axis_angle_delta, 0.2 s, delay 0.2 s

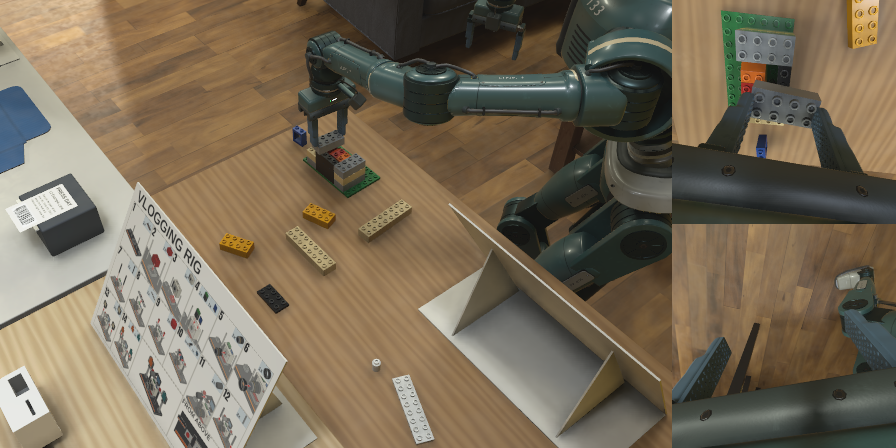R 308 -357 84, 0 -1 -100, -99 16 0, 110. L 583 133 131, 0 0 -100, 65 76 0, 57. Base. Camera 204 1268 1144, 21 -65 -73, -95 -30 0

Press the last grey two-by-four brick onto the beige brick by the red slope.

right position: 0.0 0.0 0.0; rotation: 0.97 -0.25 -0.08 0.1
left position: 3.3 -5.0 -2.3; rotation: 0.02 -0.04 1.00 7.1; gripper: 4.6
base: 0.0 0.0 0.0
